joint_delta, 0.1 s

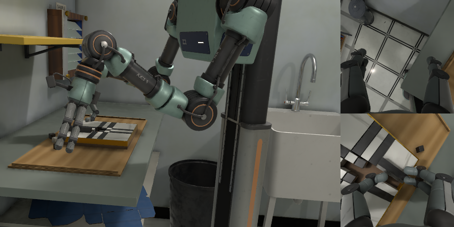R joints 3 28 103 53 -90 -10, 469 -267 86, 18 43 -88, 92 25 31, 31, tips 0 -27 130, 12 21 131, -12 21 131. L joints 16 -7 110 -17 -104 83, 546 243 175, 36 16 -92, 3 -99 -16, 126, tips 0 75 145, 12 -74 147, -12 -74 147. Torso joints 797. Base. Camera 562 973 410, -35 -91 -22, -94 34 6

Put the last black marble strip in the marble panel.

R515465507426452423494t500505500i500499500m500499500 B500500500
